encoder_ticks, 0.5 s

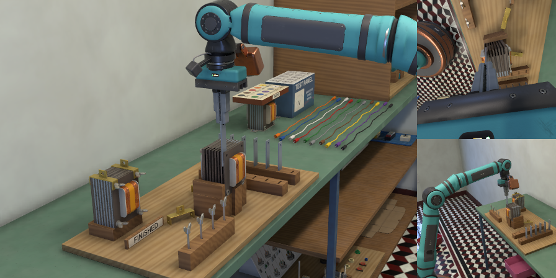R joints -16 13 72 -2 95 97, 753 193 275, 0 -3 -100, 99 15 0, 3. Base. Camera -61 1214 653, 61 -73 -31, -77 -64 -3
1864,2191,2872,2028,3130,3154,3,0,0,2048

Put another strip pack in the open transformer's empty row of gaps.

1874,2181,2964,2045,3045,3149,0,0,0,2048
